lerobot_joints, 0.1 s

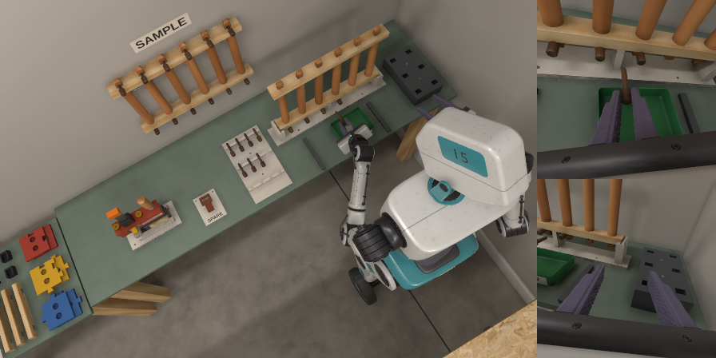R joints -34 2 23 137 55 -39 -41, 421 -297 134, 95 17 -26, 17 -99 0, 70. L joints 12 -1 -35 107 -13 -69 47, 547 2 75, 77 -20 -61, 2 -94 33, 16. Torso joints 387. Base. Camera -54 480 1631, 33 -6 -94, -48 -87 -12
{"right_j1.pos": -33.9, "right_j2.pos": 1.6, "right_j3.pos": 23.5, "right_j4.pos": 136.6, "right_j5.pos": 55.2, "right_j6.pos": -39.1, "right_j7.pos": -40.6, "right_grip.pos": 54, "left_j1.pos": 12.0, "left_j2.pos": -1.4, "left_j3.pos": -35.4, "left_j4.pos": 107.1, "left_j5.pos": -13.3, "left_j6.pos": -68.5, "left_j7.pos": 47.0, "left_grip.pos": 13, "t1.pos": 386.5, "forward.pos": 0.0, "left.pos": 0.0, "turn_left.pos": 0.0}

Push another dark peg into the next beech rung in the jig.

{"right_j1.pos": -33.9, "right_j2.pos": 1.7, "right_j3.pos": 23.4, "right_j4.pos": 136.5, "right_j5.pos": 55.4, "right_j6.pos": -38.9, "right_j7.pos": -40.7, "right_grip.pos": 54, "left_j1.pos": 15.9, "left_j2.pos": -4.7, "left_j3.pos": -41.7, "left_j4.pos": 100.5, "left_j5.pos": -16.1, "left_j6.pos": -66.9, "left_j7.pos": 56.0, "left_grip.pos": 0, "t1.pos": 387.0, "forward.pos": 0.0, "left.pos": 0.0, "turn_left.pos": 0.0}
